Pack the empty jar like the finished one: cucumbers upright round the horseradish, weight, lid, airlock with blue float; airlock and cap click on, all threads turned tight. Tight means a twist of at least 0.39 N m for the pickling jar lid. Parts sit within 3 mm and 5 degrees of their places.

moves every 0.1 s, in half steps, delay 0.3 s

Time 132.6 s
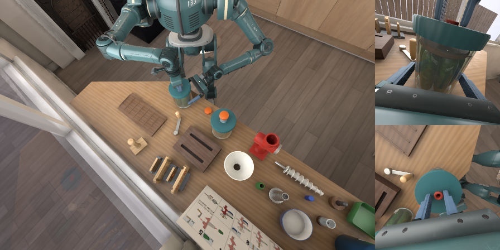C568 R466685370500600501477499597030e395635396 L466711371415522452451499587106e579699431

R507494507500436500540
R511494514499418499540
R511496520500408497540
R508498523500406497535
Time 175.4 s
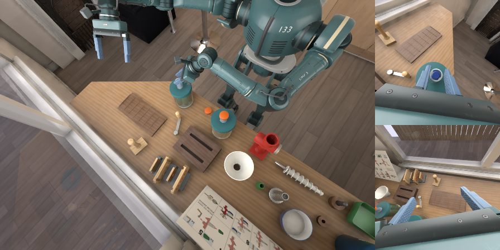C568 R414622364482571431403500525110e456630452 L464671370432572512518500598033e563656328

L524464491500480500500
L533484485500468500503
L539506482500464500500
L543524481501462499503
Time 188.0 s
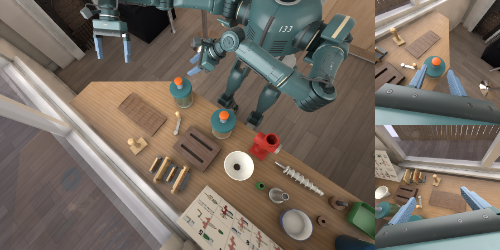C568 R414622364482571431403500525110e456629452 L484647366430570513518500598050e580627315

hold
hold
hold
hold
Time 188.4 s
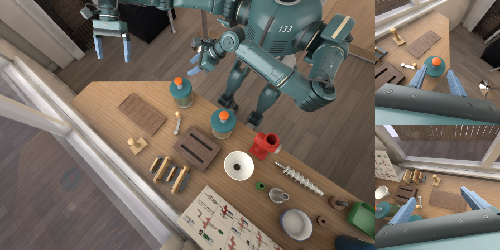C568 R414622364482571431403500525110e456629452 L483648366430570513518500598050e580627315

hold
hold
hold
hold
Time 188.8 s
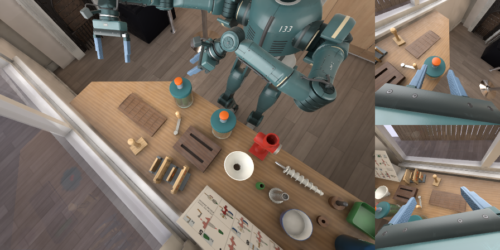C568 R414622364482571431403500525110e456629452 L483648366430570513518500598050e580627315

done
